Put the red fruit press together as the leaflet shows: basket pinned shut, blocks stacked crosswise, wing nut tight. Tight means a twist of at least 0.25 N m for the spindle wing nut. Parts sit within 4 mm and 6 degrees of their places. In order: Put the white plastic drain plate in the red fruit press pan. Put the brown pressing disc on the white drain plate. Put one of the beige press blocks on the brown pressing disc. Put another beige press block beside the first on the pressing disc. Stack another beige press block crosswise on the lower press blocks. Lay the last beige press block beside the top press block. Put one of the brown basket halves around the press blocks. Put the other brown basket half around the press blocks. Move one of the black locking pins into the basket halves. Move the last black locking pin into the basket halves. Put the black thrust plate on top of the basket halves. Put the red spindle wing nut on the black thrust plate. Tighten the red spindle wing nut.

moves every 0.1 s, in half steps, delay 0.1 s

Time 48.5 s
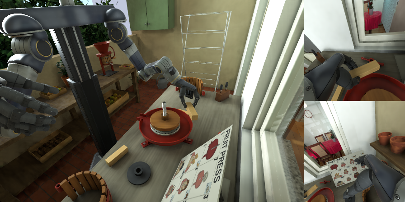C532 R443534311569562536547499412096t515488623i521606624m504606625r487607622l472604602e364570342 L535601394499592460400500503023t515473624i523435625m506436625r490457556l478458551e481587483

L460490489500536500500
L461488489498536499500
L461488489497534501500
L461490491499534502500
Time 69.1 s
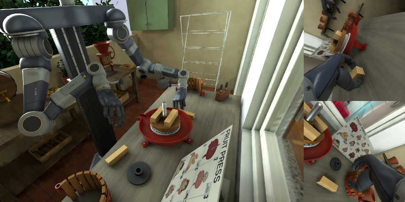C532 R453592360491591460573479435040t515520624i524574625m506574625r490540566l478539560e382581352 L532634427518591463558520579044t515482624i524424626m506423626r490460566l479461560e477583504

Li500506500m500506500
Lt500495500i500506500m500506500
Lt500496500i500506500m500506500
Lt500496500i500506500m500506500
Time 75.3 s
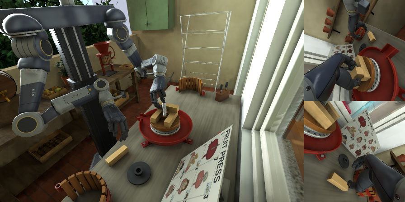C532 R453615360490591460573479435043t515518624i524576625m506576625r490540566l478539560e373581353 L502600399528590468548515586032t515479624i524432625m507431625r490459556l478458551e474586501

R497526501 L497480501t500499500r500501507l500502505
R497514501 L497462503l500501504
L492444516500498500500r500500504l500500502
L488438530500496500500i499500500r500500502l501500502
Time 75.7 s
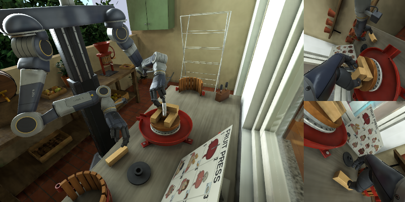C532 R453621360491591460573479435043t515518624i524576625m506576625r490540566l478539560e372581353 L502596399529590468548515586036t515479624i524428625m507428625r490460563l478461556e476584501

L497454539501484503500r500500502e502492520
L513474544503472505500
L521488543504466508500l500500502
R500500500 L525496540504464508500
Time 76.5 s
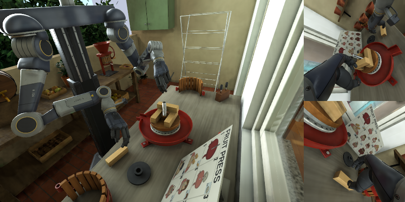C532 R453621360490591460573479435043t515518624i524576625m506576625r490540566l478539560e372582353 L509585417531594484509514599035t515478624i523428625m507428625r490460566l478461560e470585505

L513498523501480503500
L509498518501484503500
L505498510
hold
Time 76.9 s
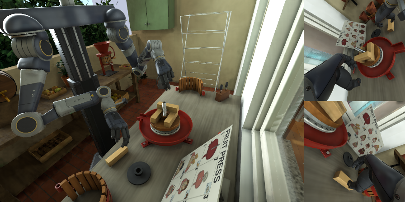C532 R453621360491591460573479435043t515518624i524576625m506576625r490540566l478539560e372582353 L512585421531595489495513599035t515478624i523428625m507428625r490460566l478461560e468586505

hold
hold
R497514501
R499530504
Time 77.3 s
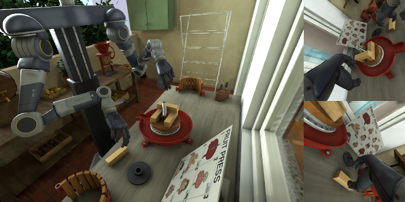C532 R453622360490591460573480435043t515518624i524576625m506576625r490540566l478539560e372582353 L512585421531595489494513599035t515478624i523428625m507428625r490460566l478461560e468586505

R499540504
R499546502498502499500
R499542502
R499532502
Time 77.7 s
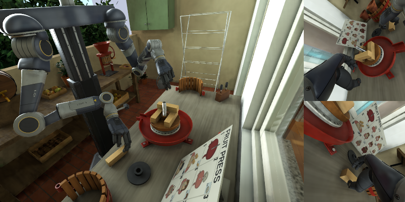C532 R453631360490591460573479434043t515518624i524576625m506576625r490540566l478539560e372583355 L512585421531595490495513599035t515478624i523428625m507428625r490460566l478461560e468586505

R497520501
R497512501
hold
hold
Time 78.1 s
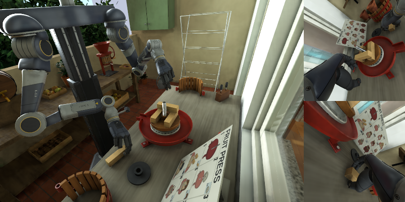C532 R453635360490591460573479435043t515518624i524576625m506576625r490540566l478539560e373583355 L512585421531595490495513599035t515478624i523428625m507428625r490460566l478461560e468586505

Rt500504500i500496500m500496500
Rt500505500i500495500m500495500
Rt500505500i500495500m500495500
R498500499t500504500i500495500m500495500
Rt500504500i500495500m500495500
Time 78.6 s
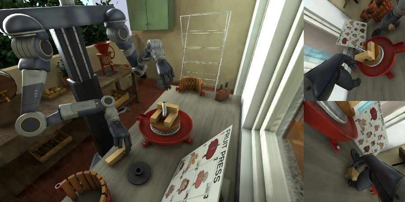C532 R453635360490591460573479435034t515522624i524571625m506572625r490540566l478539560e373583355 L512585421531595489495513599035t515478624i523428625m507428625r490460566l478461560e468586505

Ri500495500m500495500
Rt500504500i500495500m500495500
Rt500499500i500495500m500500499
Rt500503499i500499499m500498499
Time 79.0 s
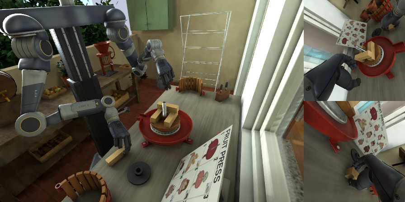C532 R453635360490591460573479435026t515525624i524566625m506567626r490540566l478539560e373583355 L512585421531595489495513599035t515478624i523428625m507428625r490460566l478461560e468586505

Rt501510498i499497499m500495498r500500498l501501498
Rt502518496i499494498m500492498r500500497
Rt502519495i499492498m500491497r500500497l501500497
Rt501519495i499491498m499490497r500500497l500500497
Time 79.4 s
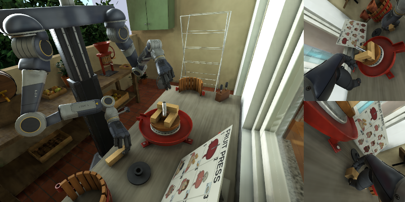C532 R453635360490591460573479435024t515526624i524565625m507566625r490540565l479540558e373583355 L512585421531595489495513599035t515478624i523428625m507428625r490460566l478461560e468586505

Rr500500497
Rr500500497l500500498
Rr500500497l501501498
hold
R497496501r500501497l500501498 L499500502500498500500
R497480501 L506500513501488503500
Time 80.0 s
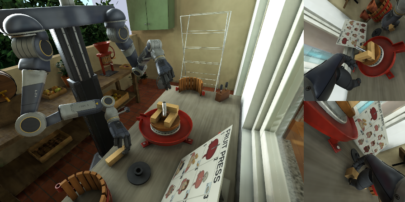C532 R453635360490591460573479435023t515527624i524564625m506566625r490540559l479540554e373583355 L512585421531595490494513599035t515478624i523428625m507428625r490460566l478461560e468586505

R500462500500496500500 L513498523501478504500
R507440504500488500500r500501499l500501498 L519496532500472506500
R515422511500478500500 L523498537500466506500t500501500i500499500m500499500
R522412516500468500500 L528498541502464507500
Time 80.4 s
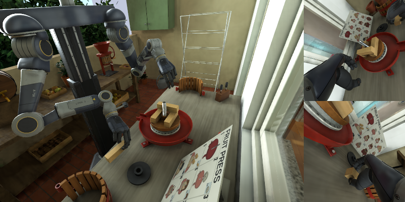C532 R454625361493591460577479439023t515526624i524564625m506566625r490541557l478541551e372582353 L516585427528596495477512597035t515478624i523428625m507428625r490460566l478461560e466587505

R524408517500464500500r499501499e511468460 L528498543501464509500
R524408517500464500500e515466461 L526498541499462508500
R526410517502464501500e516468465 L526498541500462506500
R526418517502464501500 L526498542502464507500
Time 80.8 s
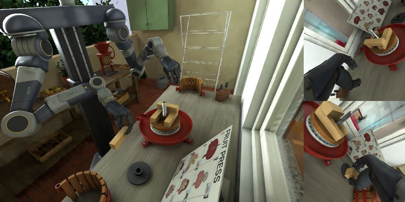C532 R461603365504591460591480464023t515526624i524564625m506566625r490542556l478542551e375574344 L523585437522598503447509584037t515479624i523427625m507427625r490460566l478461560e464588504

R524430517500464500500 L528498543501464509500
R524450517500462500500 L528498541499464508500e516492508
R524468517500462500500 L528498541500464506500e514492509
R525482515500464500500 L528498543498462506500e513494504
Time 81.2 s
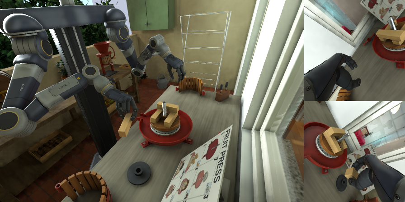C532 R467592368514592462597481488023t515526624i524564625m506566625r490542556l478542551e377569339 L529585445515599508428505570037t515479624i523427625m507427625r490460566l478461560e466587504

R525492515500464500500 L526498542498462506500
R525498515500464500500 L526498542497464508500
R525498515500464500500 L528498543496464507500
R527496515500462500500 L528498543496464505500
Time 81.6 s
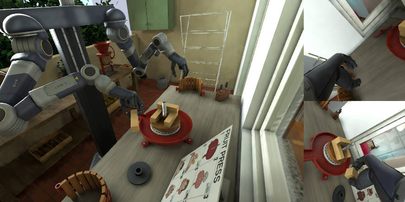C532 R473591371523592467597481515023t515526624i524564625m506566625r490542556l478542551e377562334 L535585454507599509412502547037t515479624i523427625m507427625r490460566l478461560e469586505

R527498515500462500500e508448471 L528498543496464505500
R525498515500462500500 L528500543494464504500
R524498517500462500500 L526500542494464504500t500501500
R524498517502464501500 L526498542494464504500
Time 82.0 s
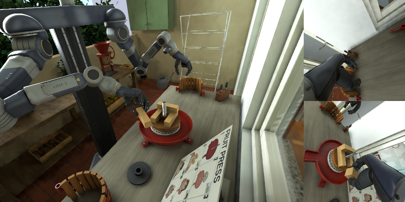C532 R479590375531592474589482542023t515526624i524564625m506566625r490542556l478542551e379551328 L541585463501600506402500521037t515479624i523427625m507427625r490460566l478461560e471585505

R525498515502464501500 L527498545495462503500e516490508
R527498515500462500500 L527498545495462503500e516490510
R526498517500462500500 L525498544492464504500
R525496515500464500500 L524500542493466502500
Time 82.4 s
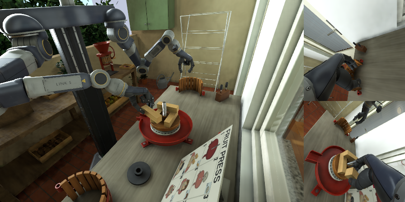C532 R486590378536592484574483565023t515526624i524564625m506566625r490542556l478542551e386536323 L547585473497600501400497493038t515480624i523427625m507427625r490460566l478461560e474583507

R526496511500466500500e537458502 L524502542493464502500i500499500m500499500
R522496510500470500500 L526502542493464502500
R515498513500474500500 L526502542494464500500
R509498510501482498500 L524502542494464500500
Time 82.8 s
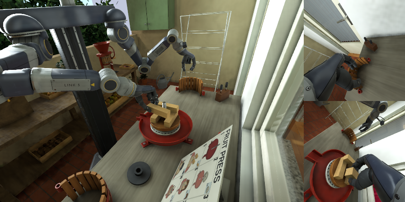C532 R492590381538592493555483582023t515526624i524564625m506566625r490542556l478542551e395528324 L554586483496600493407494463039t515480624i523426625m507426626r490460566l478461560e478581507

R504498506501488498500 L523504544494464500500
L523508544492464499500e511490504
L523510544492464497500
L523510544492462497500
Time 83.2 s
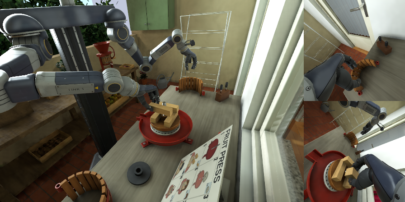C532 R493590382539592496550483585023t515526624i524564625m506566625r490542556l478542551e395532324 L559587491498599487419491443039t515480624i523426625m507426626r490460566l478461560e480580507

L524512542492462497500
L524512542494464498500
L524512542494466498500t500501500
L520512536494468498500
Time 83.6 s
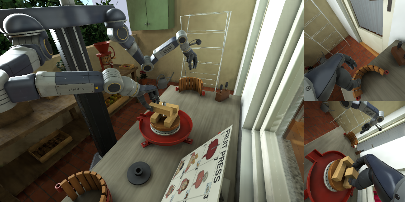C532 R493590382539592496550483585023t515526624i524564625m506566625r490542556l478542551e395532324 L566590500503598482437488423039t515480624i523426625m507426626r490460566l478461560e482579506

L515508530495474496500
L510504520497482497500
L504502512498490499500
hold
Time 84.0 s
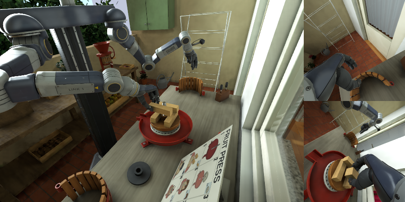C532 R493590382539592496550483585023t515526624i524564625m506566625r490542556l478542551e395532324 L570592506508597479452485414039t515481624i523426625m507426626r490460566l478461560e485577506

hold
hold
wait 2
Ri498491497m500492497r500501500 L496498499
hold
